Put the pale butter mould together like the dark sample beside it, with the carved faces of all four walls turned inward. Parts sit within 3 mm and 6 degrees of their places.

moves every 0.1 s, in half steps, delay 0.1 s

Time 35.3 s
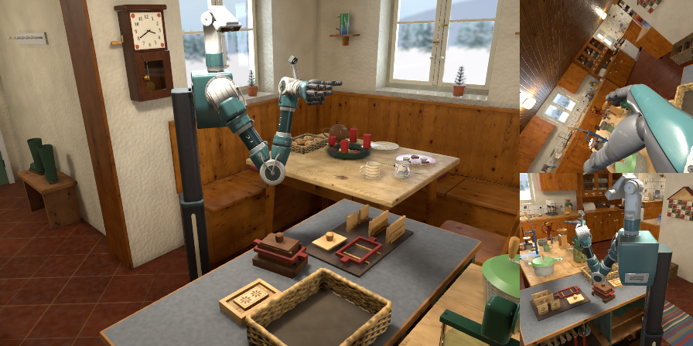C520 R557549582591492459459504409096t515488623i523606624m506606625r490540566l479539560e505631608

B492488523
B495494512
hold
hold
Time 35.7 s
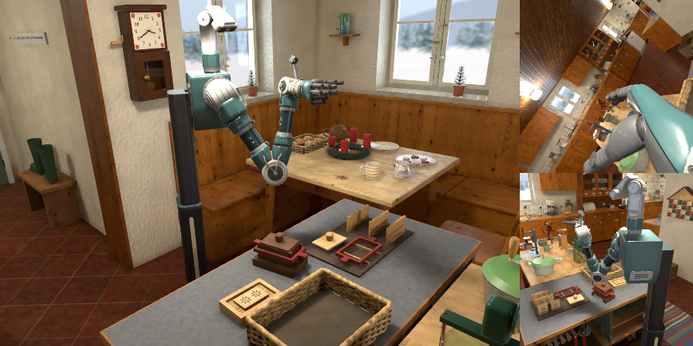C520 R559549584593492463463504407096t515488623i523606624m506606625r490540566l479539560e505631607

hold
hold
hold
hold
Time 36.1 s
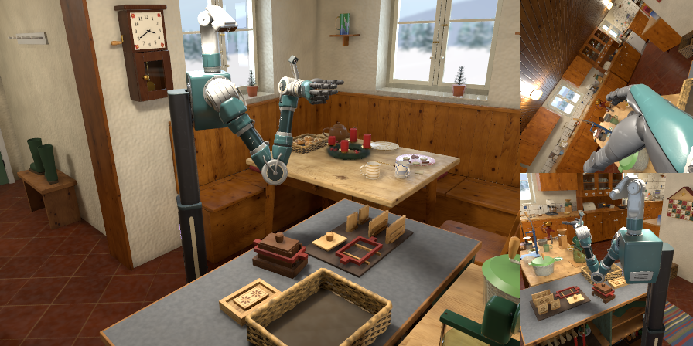C520 R558549584593492463463504407096t515488623i523606624m506606625r490540566l479539560e505631607

hold
hold
R510532510497498512500t500503501i500494501m500497500
R522568516494496526500t500508501i500489501m500492500
R527588520493494535500t500512501i500486501m500488500e443528490
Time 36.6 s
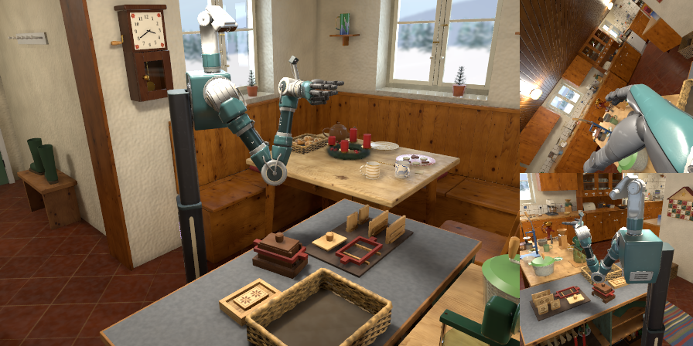C520 R561556585593501464464498407095t515491624i523599625m506603625r490540566l479539560e500634607

R528590522493492535500t500511500i501488500m500488500e444524484
R530592520493488535500t500511500i501489500m500488500e448520486
R531592522493486535500t500512500i500489500m500488500e452518488
R531592522493486535500t500514500i500488500m500488500e456512487
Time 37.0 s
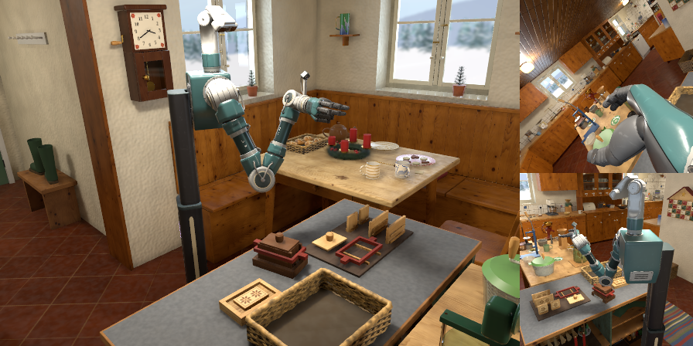C520 R567575589593520470472487405068t515504624i524585626m506589625r490540566l479539560e489638605

R531592522493486535500t500512500i500488500m500488500e461508487
R531594522495482534500t500510500i500488500m500488500e465506486
R531594522495480534500t500509500i500494500m500489500e469506485
R531592519496480532500t500508500i500496500m500495500e475502483
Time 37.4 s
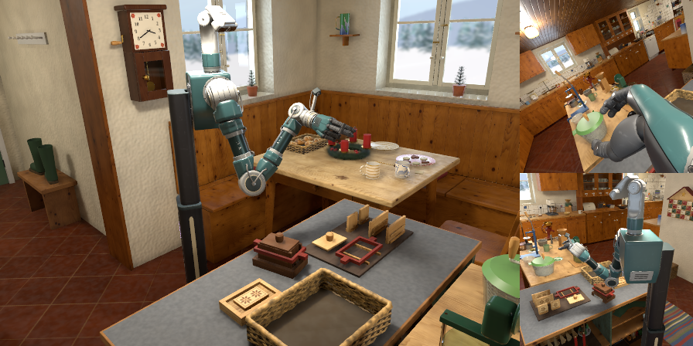C520 R575596594588543479489477403038t515519624i524570626m506573625r490540566l479539560e481640602

R531594519497478530500t500503500m500496500e479500481
R532594521497476530500m500499500e481498481
R532594521498476528500t500505499i499496499m500495499r500500499l500500499e489496481
R531592519500474527500t500502500i500500499m500499500r500500499l501500500e492494479
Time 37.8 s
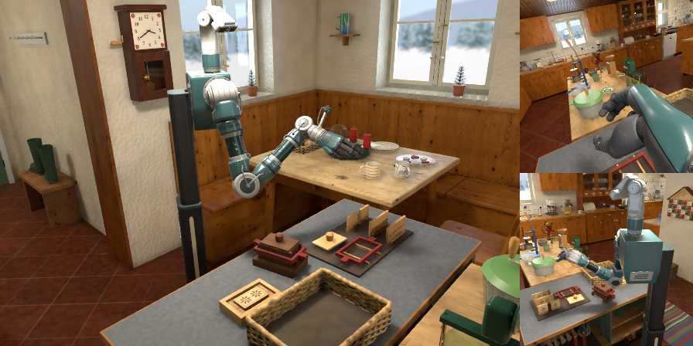C520 R583620599577563493513474404028t515525624i524567625m506567625r490540566l479539559e477640598

R531594519502472526500i500501500r499500500e496494478
R533594518502472526500m500502500r500500501e502492479
R534594520503470525500e508490477
R534592520504470522500e512488476
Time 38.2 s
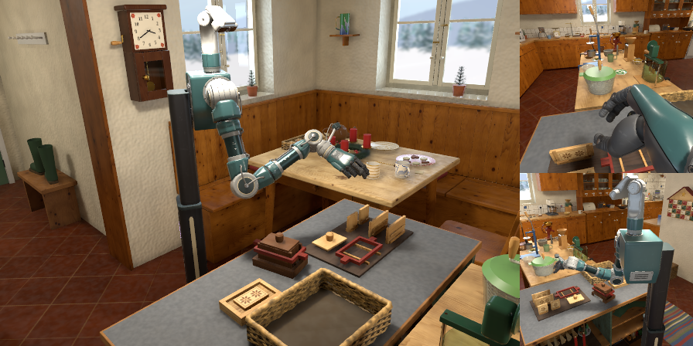C520 R590639603565576507534479408027t515526624i524568625m506568625r490540566l479539560e477638594

R534592520505470521500e516488478
R534594520507470520500e522486479
R535594517509470519500
R532588516509472516500
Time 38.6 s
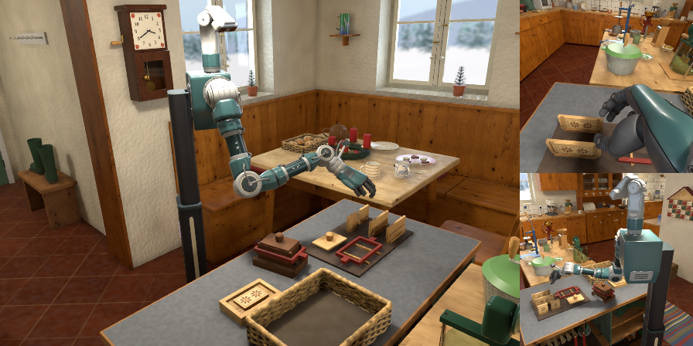C520 R598664608546585525559492419027t515526624i524568625m506568625r490540567l479539560e482636590

R526578516508474511500
R517554513506482505500
R509532506504490502500
R502516503501496502500
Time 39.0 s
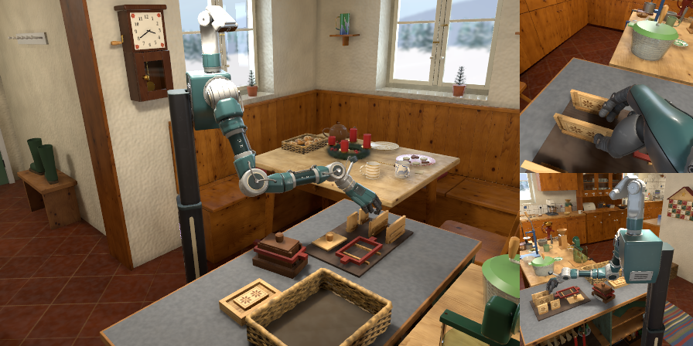C520 R602676610537586534569499428027t515526624i524568625m506568625r490540567l479539560e486634590

R500508503
hold
hold
hold
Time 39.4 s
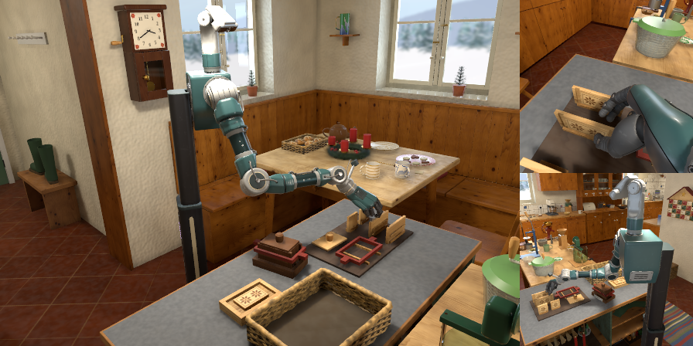C520 R602678610536587535570500428027t515526624i524568625m506568625r490540567l479539560e487634590

hold
hold
R495496504
hold
R497498502
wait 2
R515512507500498500500
